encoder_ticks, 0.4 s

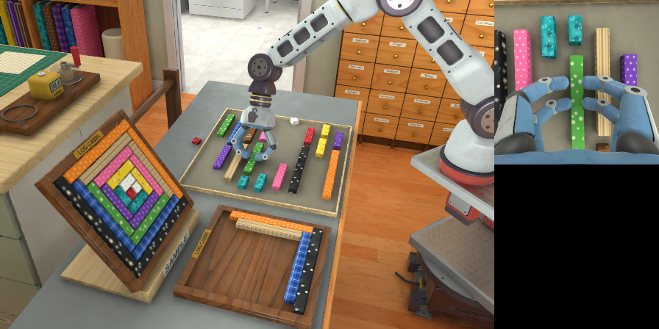R joints 36 40 92 34 49 -14, 887 -283 23, 31 30 -90, 71 -71 1, 16, tips 18 -18 131, 18 15 130, -18 16 131, -18 -16 131. Torso joints 290. Base. Camera 1444 629 758, -42 -70 -58, -87 50 2
2457,2503,3092,2439,2604,1886,16,18,-18,131,18,15,130,-18,16,131,-18,-16,131,290,0,0,2048

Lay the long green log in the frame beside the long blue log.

2457,2502,3092,2439,2605,1886,3,18,-11,130,18,7,130,-18,16,130,-18,-16,130,290,0,0,2048
